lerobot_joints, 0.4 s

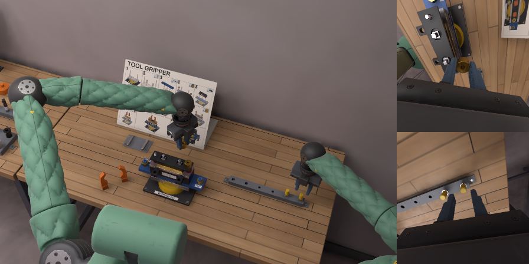R joints 101 56 -106 107 -86 81 58, 753 -315 92, 0 0 -100, -14 -99 0, 34. L joints 123 41 -119 114 -71 75 127, 702 152 215, 1 0 -100, 90 -45 1, 26. Torso joints 596. Base. Camera -379 -325 1566, 63 24 -74, 36 -93 0
{"right_j1.pos": 101.3, "right_j2.pos": 55.9, "right_j3.pos": -106.5, "right_j4.pos": 107.4, "right_j5.pos": -86.4, "right_j6.pos": 80.8, "right_j7.pos": 58.2, "right_grip.pos": 31, "left_j1.pos": 122.6, "left_j2.pos": 41.2, "left_j3.pos": -118.8, "left_j4.pos": 113.5, "left_j5.pos": -70.6, "left_j6.pos": 75.0, "left_j7.pos": 127.3, "left_grip.pos": 24, "t1.pos": 596.1, "forward.pos": 0.0, "left.pos": 0.0, "turn_left.pos": 0.0}

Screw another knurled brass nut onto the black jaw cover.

{"right_j1.pos": 101.4, "right_j2.pos": 55.9, "right_j3.pos": -106.5, "right_j4.pos": 107.3, "right_j5.pos": -86.3, "right_j6.pos": 80.9, "right_j7.pos": 58.2, "right_grip.pos": 31, "left_j1.pos": 127.8, "left_j2.pos": 48.4, "left_j3.pos": -122.5, "left_j4.pos": 117.9, "left_j5.pos": -70.1, "left_j6.pos": 77.1, "left_j7.pos": 141.8, "left_grip.pos": 0, "t1.pos": 594.9, "forward.pos": 0.0, "left.pos": 0.0, "turn_left.pos": 0.0}
